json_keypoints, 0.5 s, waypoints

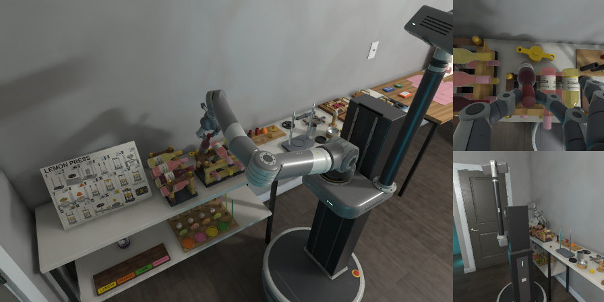R 395 -517 1067, -3 -41 -91, -100 1 3, 16, tips 0 -21 174, 30 95 176, 0 18 177, -30 95 176. Base. Camera 911 565 1906, -39 -68 -62, -86 50 -1
{"arm": {"points": [398.4, -467.5, 1176.1, 413.1, -517.2, 1066.3, 376.7, -516.8, 1067.3], "thumb": [0.0, -21.3, 174.4], "index": [30.3, 95.1, 176.3], "middle": [0.0, 18.4, 176.8], "ring": [-30.3, 94.8, 176.5]}, "base": [0.0, 0.0, 0.000]}

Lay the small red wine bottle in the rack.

{"arm": {"points": [411.7, -391.4, 1105.5, 409.5, -441.3, 995.8, 388.1, -442.0, 998.7], "thumb": [0.0, 4.4, 162.5], "index": [30.3, 94.7, 176.4], "middle": [0.0, -19.9, 156.6]}}
